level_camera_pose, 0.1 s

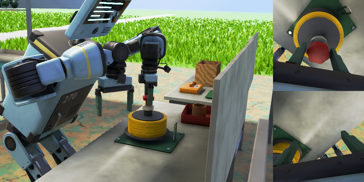R -68 354 1085, 0 100 0, -85 0 -52, 110. L 62 384 1332, 0 100 0, 16 0 -99, 58. Base. Camera 1361, 1 25 97, 100 -3 0
R483589521500600500415500448110 L516596583500600500516500401058 B500500500

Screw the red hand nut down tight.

R483589521500600500415499448110 L516596583500600500555500416018
